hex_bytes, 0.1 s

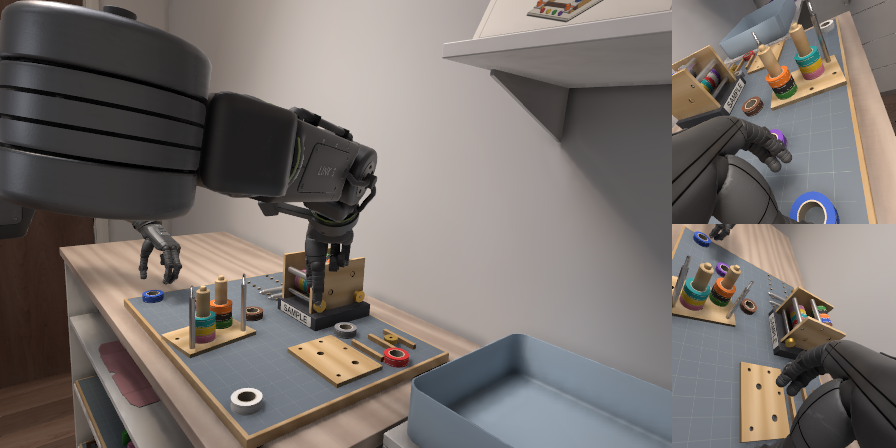R -15 210 592, 0 100 0, -8 0 100, 53, tips 12 6 105, 20 72 105, 6 72 105, -8 34 55, -18 33 50. L -378 328 937, -6 98 -21, -94 1 34, 53, tips 12 -6 104, 20 -72 105, 6 -72 105, -8 -34 55, -18 -33 50. Base. Camera 401, 1 20 98, 100 -6 0

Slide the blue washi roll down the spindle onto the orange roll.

8008008008008008005698008008008008008008008008008008008008008008007FB80980A80080080057B800800800800800800800800800800800800800800800800800800
